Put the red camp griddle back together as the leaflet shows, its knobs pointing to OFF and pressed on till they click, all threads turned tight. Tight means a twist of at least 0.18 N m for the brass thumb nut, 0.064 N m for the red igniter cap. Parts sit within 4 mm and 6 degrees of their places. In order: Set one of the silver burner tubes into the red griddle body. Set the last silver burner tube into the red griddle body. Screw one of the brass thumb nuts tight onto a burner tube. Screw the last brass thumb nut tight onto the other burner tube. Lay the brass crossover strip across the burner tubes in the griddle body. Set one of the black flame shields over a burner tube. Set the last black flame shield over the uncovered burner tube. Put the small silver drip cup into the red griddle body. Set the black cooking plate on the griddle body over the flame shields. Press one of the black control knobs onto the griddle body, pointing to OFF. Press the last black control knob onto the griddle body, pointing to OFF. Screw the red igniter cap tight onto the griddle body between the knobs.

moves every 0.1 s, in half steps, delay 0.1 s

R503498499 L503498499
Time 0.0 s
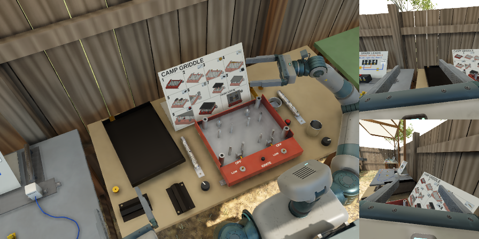C555 R558735469400507500501507600128e685790462 L440731334455507589588489545128e464801236

R507502498501498498500
R513506499500494496500
R526516499501484487500
R539526498502472479500
R551534496505460472500
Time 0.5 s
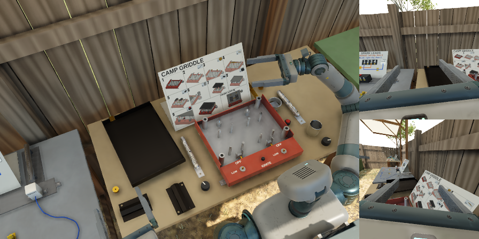C555 R560737469401511496496507600128e685790462 L440731334455507589588489545128e464801236

R560540493507450464493
R567542494511442461500
R570544491514438458492
R573546494518436458500
R575548495523436457484
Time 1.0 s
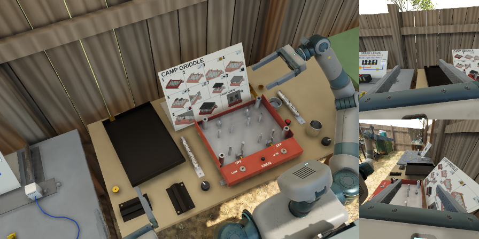C555 R574747469418539459458506590113e675785466 L440731334455507589588489546128e464801236

R572544498525440463500e437434514
R562538500526448467500e455434504
R553532501523456473500e473432498
R549528502522460476500e491424490
R546528503523462479480e507408481
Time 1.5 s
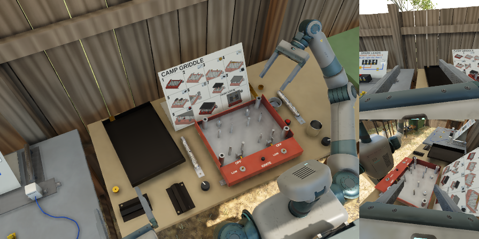C555 R586755469448563442429505570097e666772467 L440731334455507589588489546128e464801236

R544526504522464483500e522394470
R543524506523466485500e528384461
R543524506522468487500e524382456
R542524508522468487500e514386452
R548530510527462487483e502386449
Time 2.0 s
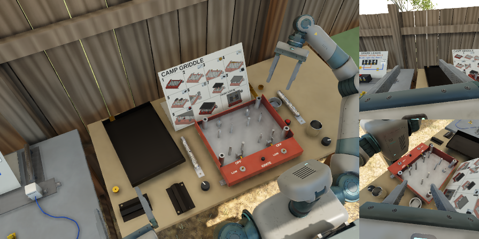C555 R594760470470576443414504550077e671749460 L440731334455507589588489546128e464801236

R557536513533454487500e499392448
R564542516542444486490e500408451
R573550522549434489500e514426452
R578556526557424492496e535440449
R579564528561420498500e561466453
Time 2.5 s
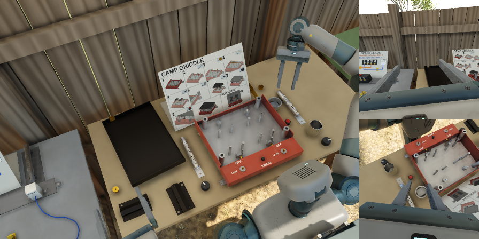C555 R606770474496592461401502513046e673731449 L440731334455507589588489546128e464801236

R575566529561420504500e586498460
R565566525552428509500e595526470
R552560522542440512500
R537550516529458509500
R524536509519474507500
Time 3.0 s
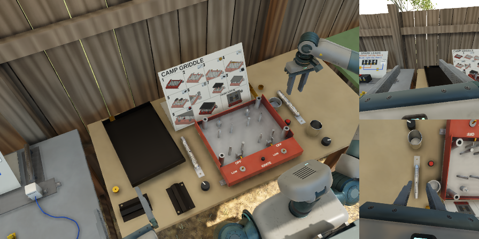C555 R619783479501600496406500465046e691734443 L440731334455507589588489545128e464801236

R513522505509486504500
hold
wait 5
R503498497
hold
hold
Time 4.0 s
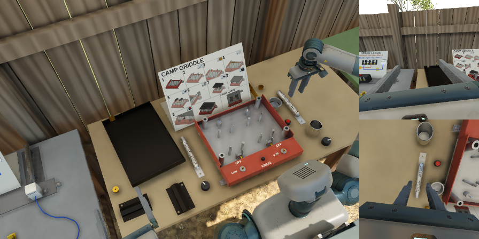C555 R620786480500600500408500460046e694737443 L440731334455507589588489546128e464801236

hold
hold
R501510498
R500522500
R499542502
R499556504e505520508
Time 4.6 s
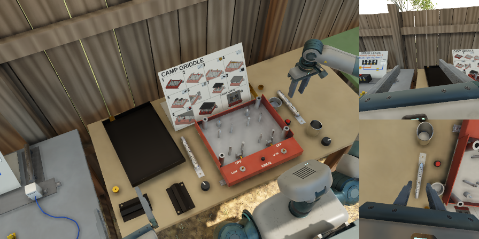C555 R620788480500600500408500460046e695738443 L440731334455507589588489546128e464801236

R499568504e507524509
R499570504500500500496e507524509
R499566504
R499562504500500500493
R499554502
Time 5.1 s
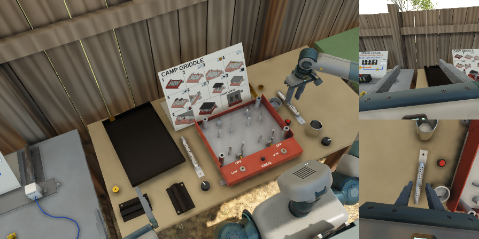C555 R620800481500600500408500460042e696742445 L440731334455507589588489546128e464801236

R500548500500500500496
R501538498
R503528499
R503518499
hold
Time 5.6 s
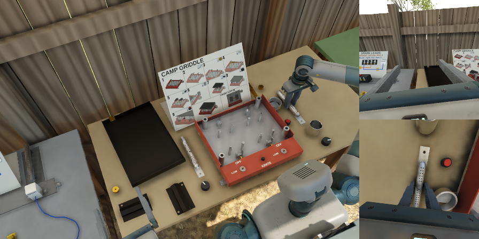C555 R620811481501600500408500460031e697747447 L440731334455507589588489545128e464801236

hold
R501498498501500503486
hold
hold
R501498498500500500500
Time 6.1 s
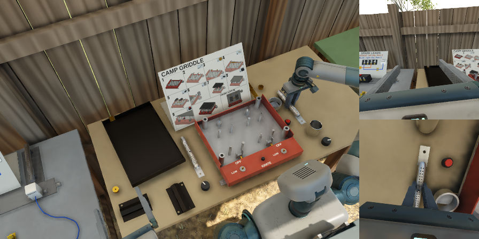C555 R620811481500600500408500460021e697748447 L440731334455507589588489546128e464801236

hold
hold
hold
R501488498500508500500
R501474498500518500500
R499450497500536500500e492468488
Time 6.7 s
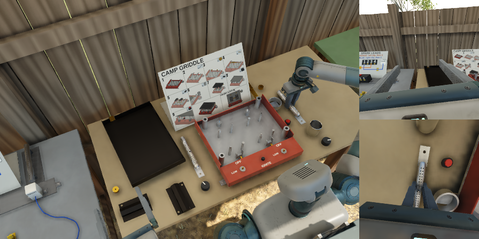C555 R620811481500600500408500462021e697747447 L440731334455507589588489546128e464801236

R496428494500552500500e487454484
R493408491500572500500e482442480
R488394487500588500500e477436476
R483392483500598500500e471430474
R478394479500604500500e466428472
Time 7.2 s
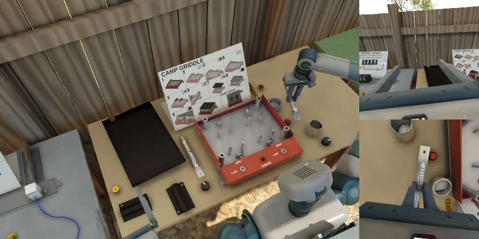C555 R618795480500600500400500506021e693736442 L440731334455507589588489546128e464801236

R470402473500606500500e462426470
R464410467500606500500e457424466
R454420459500606500500e454424465
R446430451500606500500e449424461
R437444446502606501500e448434467
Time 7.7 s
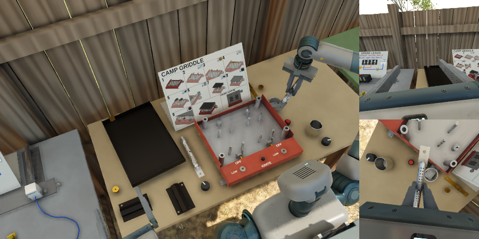C555 R612777475500600500426500567021e687723437 L440731334455507589588489546128e464801236

R432460442502606501500e449448476
R428478438500606500500e450460485
R426494435499606502500e450468491 L503498499
R425510434499606502500e451478500
R426522435499606502500e450478496
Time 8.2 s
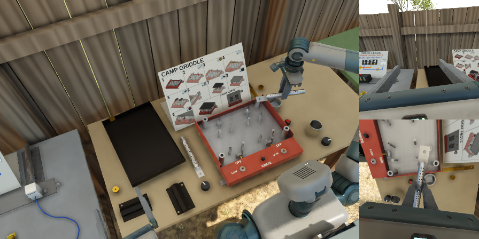C555 R596770462500600501500499600021e674711432 L440731334455507589588489546128e464801236

R431536439499606502500e452484503
R434546442499606502500e449480498
R439560446499604502500e451488505
R444570451499598502500e450492507
R454574459499584502500
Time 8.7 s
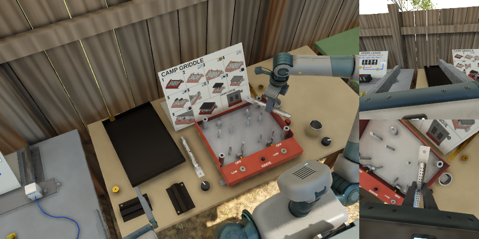C555 R582779449500600500568499573021e663708432 L440731334455507589588489546128e464801236

R465570467499566502500
R478556479499544502500
R486542486499526502500
R494524493500514500500
hold
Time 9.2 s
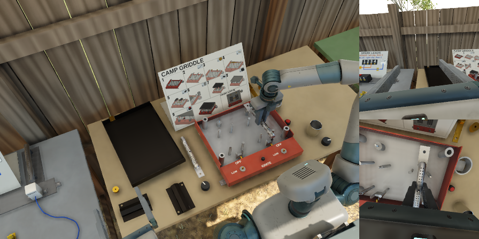C555 R575792444500600500591500542021e657707432 L440731334455507589588489546128e464801236

hold
hold
hold
R503498497
R504500495
R503502493
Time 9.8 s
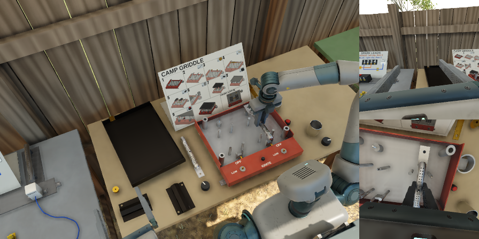C555 R575793444500600500592500540021e657706432 L440731334455507589588489546128e464801236

R503504493502500501500
R502508494
R504510495
R503510497
R503510499
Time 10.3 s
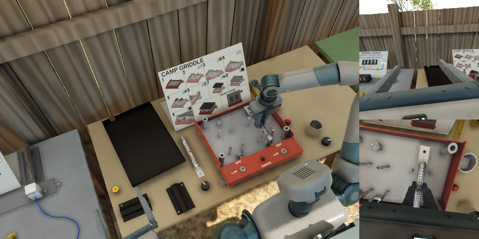C555 R575795443500600501592500540021e657706432 L440731334455507589588489546128e464801236

R503510499
R503512499
R503512499
R503510499
R503510499
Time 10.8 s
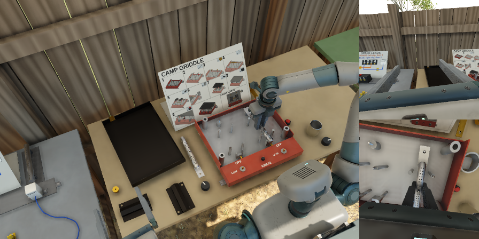C555 R575797443500600501592500540021e657707433 L440731334455507589588489546128e464801236

R503508499
R503506499
hold
hold
hold
R503500499499498502510
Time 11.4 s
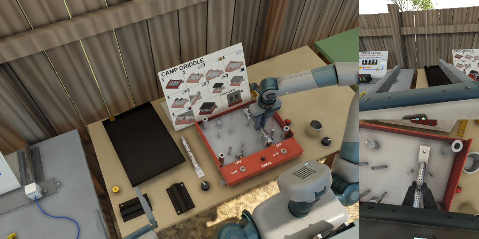C555 R575799443500600501592500540021e656707433 L440731334455507589588489546128e464801236

R503500499499500502509
hold
R503498499500500500500
hold
hold
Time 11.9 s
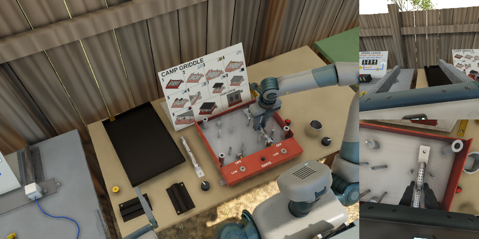C555 R575799443500600500592500540030e657708434 L440731334455507589588489546128e464801236

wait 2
L502496501
L500492504501500503500
L499486513505502504500
L498478521506502507500
L497470531509504510500e484492513
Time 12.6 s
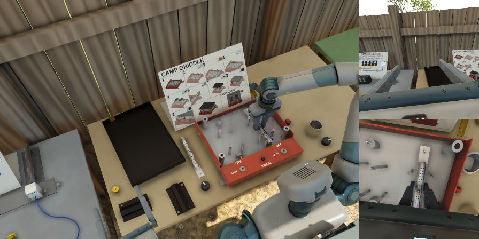C555 R575799443500600500591500540030e657708434 L439730335455506589589490545128e463801237

L494462538510504513500e482488514
L495454545513506516500e478488519
L497446552516506519500e470486527
L501442563517508522500e466482532
L507436571520510525500e462482537
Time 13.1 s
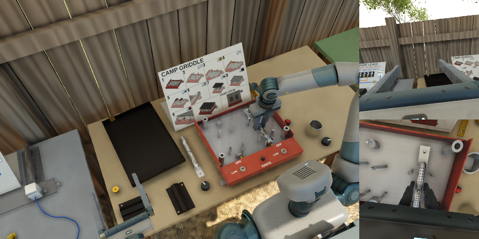C555 R575799443500600500592500540030e657708434 L438722344459494591591495541128e459799240

L514432576521512528500e461478541
L524430582523514530500e458480542
L535430587524518533500
L548432592525520535500
L565434594527524541500
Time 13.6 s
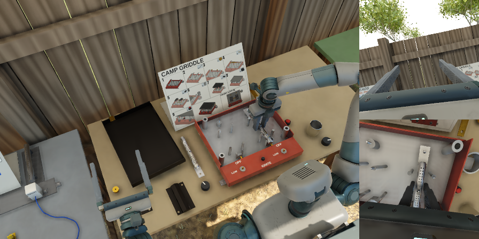C555 R575799443500600500591500540030e657708434 L441708361471473592594509532128e450794249

L584440594526528542500
L602448591528532545500
L621460587527536547500
L640474582528540549500
L655490575527544553500
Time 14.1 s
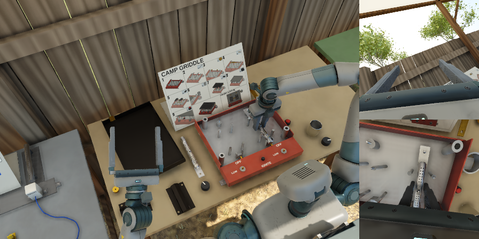C555 R575799443500600500591500540030e657708433 L461697383506451587592537514128e438788266

L670508564527548553500
L679524548526552555500
L686540529526556555500
L686554512525560557500
L683570498524562559500e472470607
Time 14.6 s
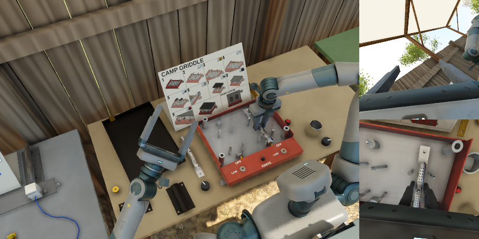C555 R575799443500600500591500540030e657708433 L493701393550447569575566496128e431783280

L672582487523562563500e475464610
L656594479520562566500e481456611
L638606476518558569500e487450611
L617620481512554573500e495444614
L592628489509548576500e501438608
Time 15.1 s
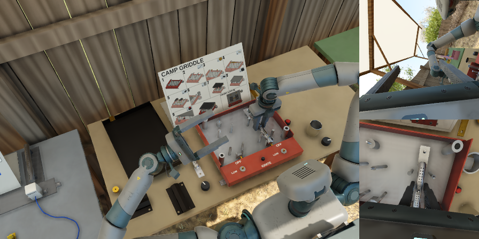C555 R575799443500600500592500540030e657708433 L528721390593477527528594483128e425774307

L566636500505542581500e508432606
L541638511502534584500e515428600
L517638524499526585500e522426594
L493634534495518586500e527422585
L471626540492512587500e532422579
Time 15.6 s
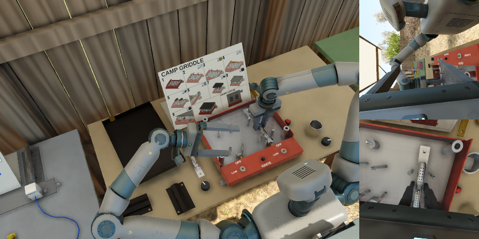C555 R575799443500600500592500540030e657707433 L536750393594533503468593483128e428760327

L452614546492506587500e536420572
L437600551493500585500e539424565
L426584553494494581500e540426556
L416566551494490577500
L413548548493486573500
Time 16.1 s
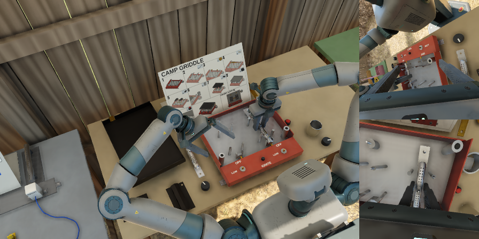C555 R575799443500600500591500540030e657707433 L523771403560580498422558478128e435744340

L412532543496484567500
L415518538497484563500
L421508534497484557500
L429498528498484549500
L437492523499484542500
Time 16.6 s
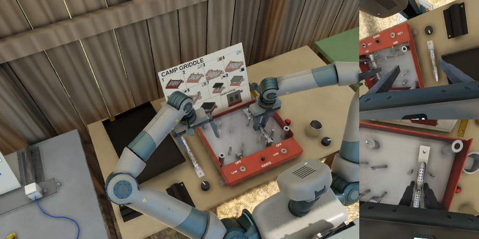C555 R575799443500600500591500540030e657707433 L505775412521598499408519467128e443733347

L448488518502486535500
L459488512502488529500
L469488507500492522500
L481492505501494515500
hold
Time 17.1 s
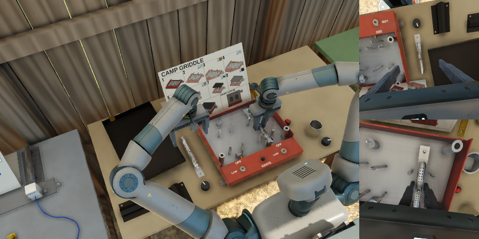C555 R575799443500600500591500540030e657707433 L497773414502600500409502460128e447729348

hold
L501498498500500500500
hold
hold
hold
hold
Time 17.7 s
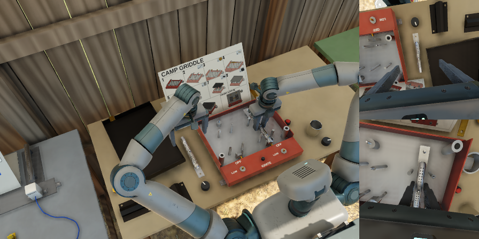C555 R575799443500600500592500540030e657707433 L496773415500600500409500459128e447728349

L503498497
L504496495
hold
L503496497
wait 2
R501488498 L503504499500500500489
R503476499 L503512499500500500460
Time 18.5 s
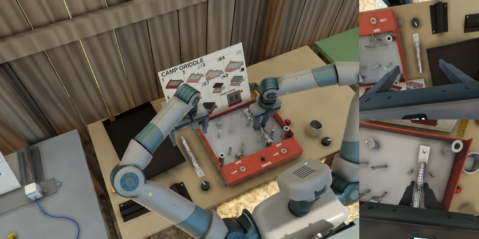C555 R575799443500600500592500540030e657707433 L496773414500600500409500459123e447728349

R507456505502500501500 L501530498500500500461
R515440512506500502500 L501552498500500500460
R530426529509500504500e546502488 L500580500500500500460e481532505
R545422545515500506500e568520501 L503600499500500500483e478540507
R565428566522502509500e590530500 L503604499e477542508
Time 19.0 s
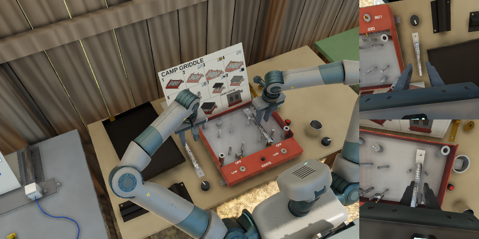C555 R578788445498600503591500540030e661706431 L496783414500600500409500459037e445731349

R578438582529502513505e606538498 L503596499e479540509
R589444590535502514500e614542493 L503572499
R594448594537502514503e616560500 L503550499
R593450598539502515500e613564496 L503526499
R595452599539504515500
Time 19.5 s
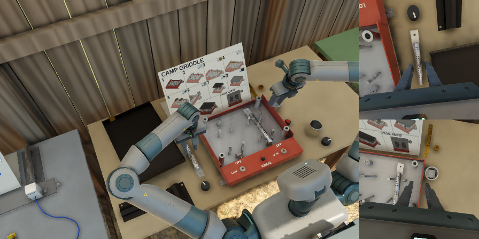C555 R596775465488595527592501539038e687717431 L496800415500600500409500459037e441739350

R593454598537502514500e602570492
R592454594535502514500e594578496
R583462586532502510500
R573472573527502508500
R554482553519502505500
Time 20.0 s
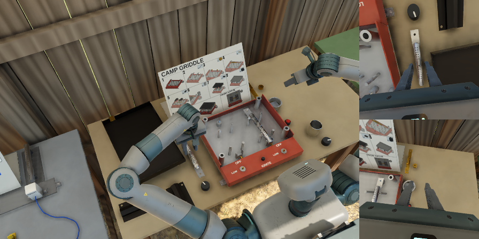C555 R612767483480586548592501538038e704729429 L497800415500600500409500459037e441739350

R538490536
R521496519506502502500 L499498497
hold
hold
hold
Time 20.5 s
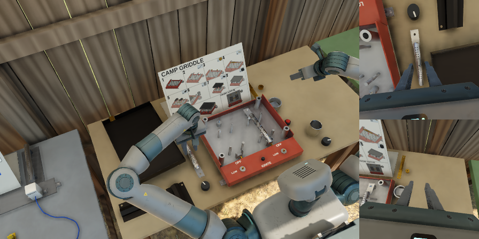C555 R618766490478582553593500537038e710736428 L496800415500600500409500459037e441739350

hold
hold
R499498497
R497496497 L499500497
hold
hold
L499498497
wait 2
L501510498502502501500
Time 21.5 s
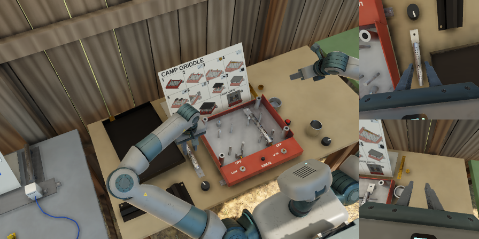C555 R618766489478582553593500537038e710735428 L496800414500600500409500459037e441739350

L503524499501502503497
L503542499
L504550500500502500497
L503548499
L501536498
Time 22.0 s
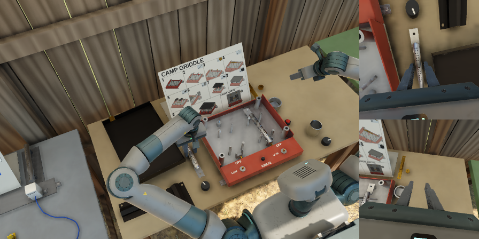C555 R618766489478582553593500537038e710735428 L497807415499600500408499460031e440742352

L501520496
hold
hold
L501500498500500500486
hold
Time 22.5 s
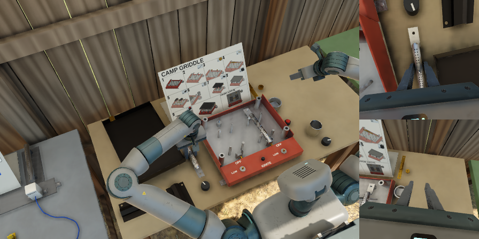C555 R618766489478582553593500537038e710735428 L497811415500600500408500460031e439744352

hold
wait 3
L501488498
L501474498
L501448498502494501500e511474494
L503426499502484501500e518460492
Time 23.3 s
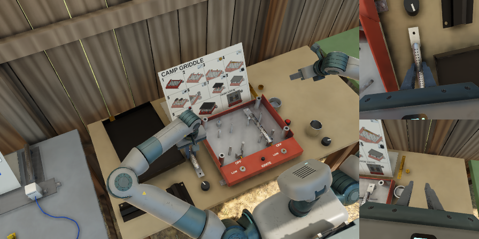C555 R618766489478582553593500537038e710735428 L497810415500600500408500460021e439743352

R501498496 L504404500502466501500e525448490
L508392501500448500500e531438491
L515392501500428500500e540432492
L522400504500412500500e545428494
L528412505500402500500e551428496
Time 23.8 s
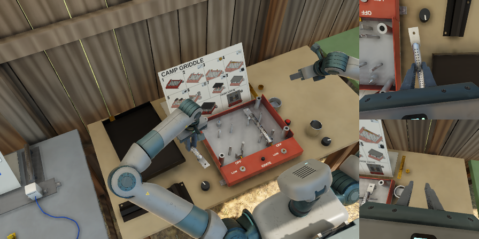C555 R618766489478582553593500537038e710735428 L498789415500600500426500433021e446730349

L536422507502398501500e555428498
L543432510502396501500e560428500
L551438513502396501500e565430504
L559448514501396498500e571430506
L565456514503396499500e576432508
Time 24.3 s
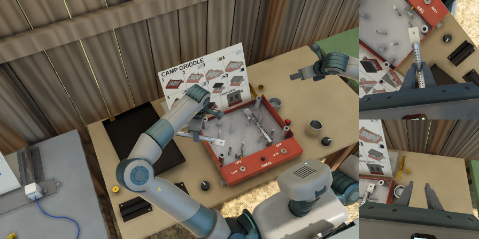C555 R618766489478582553593500537038e710735428 L507775417499600500490500401021e459715349

L569468516503394499500e580434509
L573478517502394501500e584438511
L574490518503394499500e572456524
L574502518503396499500e568466529
L572514519501396498500e553482535
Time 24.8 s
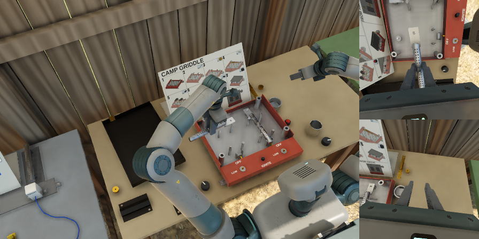C555 R618766489478582553593500537038e710735428 L521770422499600500561500421021e475703352

L568526518501396498500e555482534
L563538516501394498500e543490538
L555548513503394499500e543490532
L548560510503398499500e534496535
L539568509501402498500e530500533
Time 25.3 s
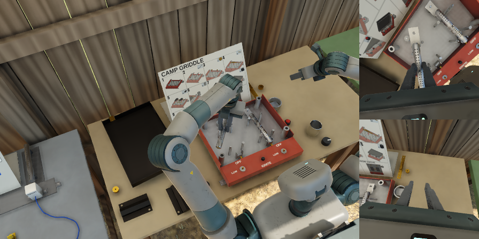C555 R618766489478582553593500537038e710735428 L535777426500600500599500484021e485700359

L530570505501416498500e521506534
L520566503500430500500e508514535
L513552501500452500500e502514529
L507538498500470500500
L503522497501484498500
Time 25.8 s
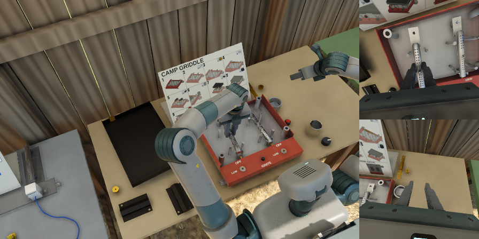C555 R618766489478582553593500537038e710735428 L540790427500600500594500535021e487702365

hold
hold
hold
hold
L498498499
L497502501
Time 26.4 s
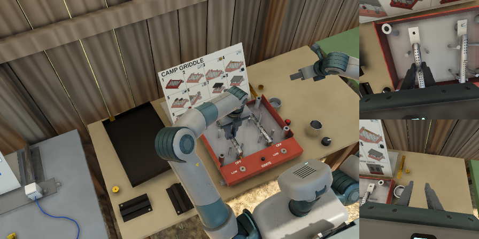C555 R618766489478582553593500537038e710735428 L541792427501600500592500540021e487702365

L497504501
L499508502
L499510502
L498512499
L498512499500498500500
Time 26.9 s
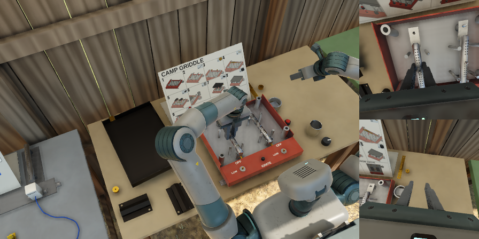C555 R618766489478582553593500537038e710735428 L541794428501600500592500540021e487702366

L499512497
L499512497
L499514497
L499514497
L499512497
